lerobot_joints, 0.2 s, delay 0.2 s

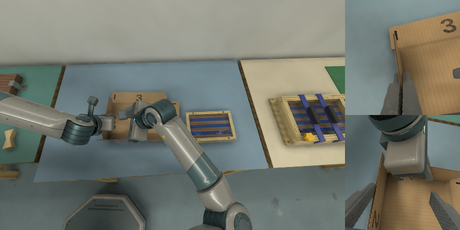R joints 39 56 -36 113 -86 75 -50, 547 -234 91, 10 64 -76, 99 -2 11, 103. L joints 92 -8 -114 92 57 -78 110, 617 -151 39, 56 5 -83, 0 -100 -6, 3. Torso joints 734. Base. Camera 329 -430 696, 42 -1 -91, 4 -100 2
{"right_j1.pos": 38.6, "right_j2.pos": 56.3, "right_j3.pos": -35.9, "right_j4.pos": 112.9, "right_j5.pos": -86.0, "right_j6.pos": 75.1, "right_j7.pos": -50.4, "right_grip.pos": 80, "left_j1.pos": 92.1, "left_j2.pos": -8.4, "left_j3.pos": -113.8, "left_j4.pos": 92.4, "left_j5.pos": 57.2, "left_j6.pos": -78.1, "left_j7.pos": 109.9, "left_grip.pos": 2, "t1.pos": 734.4, "forward.pos": 0.0, "left.pos": 0.0, "turn_left.pos": 0.0}

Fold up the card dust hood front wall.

{"right_j1.pos": 39.2, "right_j2.pos": 55.6, "right_j3.pos": -35.9, "right_j4.pos": 111.7, "right_j5.pos": -86.5, "right_j6.pos": 74.8, "right_j7.pos": -50.6, "right_grip.pos": 78, "left_j1.pos": 92.2, "left_j2.pos": -8.6, "left_j3.pos": -114.4, "left_j4.pos": 93.7, "left_j5.pos": 55.9, "left_j6.pos": -78.0, "left_j7.pos": 110.3, "left_grip.pos": 0, "t1.pos": 734.4, "forward.pos": 0.0, "left.pos": 0.0, "turn_left.pos": 0.0}
